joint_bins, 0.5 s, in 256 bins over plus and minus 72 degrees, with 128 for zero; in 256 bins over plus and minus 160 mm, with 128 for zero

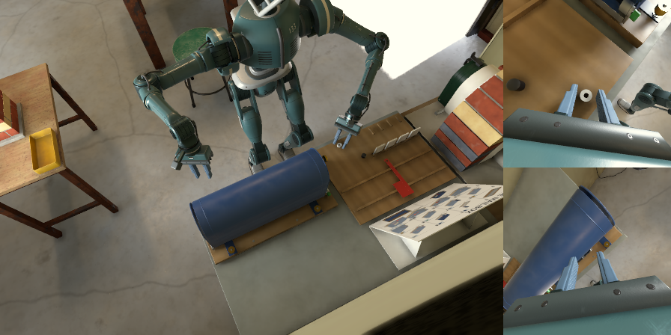R joints 121 78 -109 93 -87 85 48, 473 -473 1067, 29 0 -96, -53 -83 -16, 36. L joints 37 53 -65 106 64 -45 -15, 443 150 775, 29 -50 -82, -87 -50 -1, 35. Torso joints 391. Base. Camera 1036 -450 2023, -47 13 -87, 41 91 -9

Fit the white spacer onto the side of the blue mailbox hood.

128 128 128 128 128 128 128 83 128 128 128 128 128 128 128 40 128 128 128 128
